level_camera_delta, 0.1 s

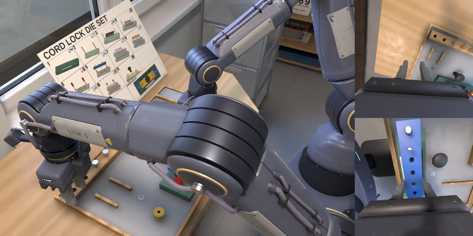R 58 636 630, 0 100 0, -88 0 48, 44. L -210 580 417, 0 100 0, 25 0 97, 32. Base. Camera 740, 0 67 74, 100 0 0

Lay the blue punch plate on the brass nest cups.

R500512500500500500490 L500500500 B500500500
